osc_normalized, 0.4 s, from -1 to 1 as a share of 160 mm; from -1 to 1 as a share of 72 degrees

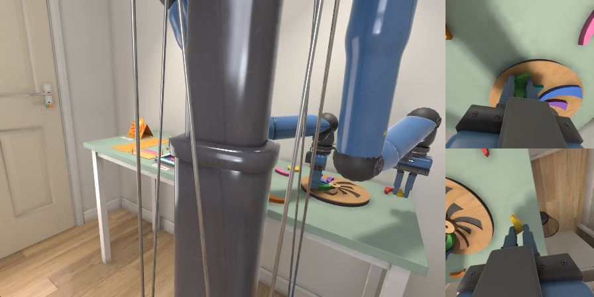R 359 -418 77, 0 0 -100, -31 -95 0, 16. L 395 -171 32, 0 0 -100, 99 -10 0, 23. Base. Camera -483 -134 379, 90 34 -28, 37 -93 6

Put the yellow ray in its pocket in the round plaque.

[0.000, 0.000, 0.000, 0.000, 0.000, 0.000, 0.72, -0.004, 0.003, -0.028, 0.001, 0.001, -0.007, 0.57, 0.000, 0.000, 0.000]
